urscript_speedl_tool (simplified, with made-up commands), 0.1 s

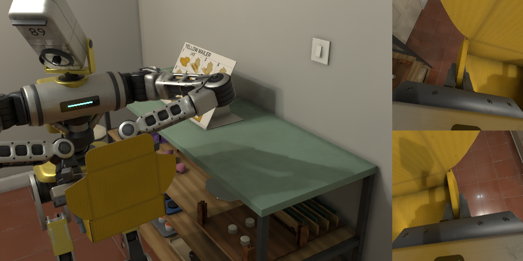R -297 685 932, 34 78 -52, -84 1 -54, 9. L -130 682 1043, 35 76 -54, -84 0 -54, 9. Base. Camera 751, -1 41 91, 100 3 0

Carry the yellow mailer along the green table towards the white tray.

right: speedl(in_tool([0.000, 0.000, 0.000, 0.00, 0.00, 0.00]), a=5)
right: rq_move(236)
left: speedl(in_tool([0.000, 0.000, 0.000, 0.00, 0.00, 0.00]), a=5)
left: rq_move(237)
set_base([-0.303, 0.001, 0.00])
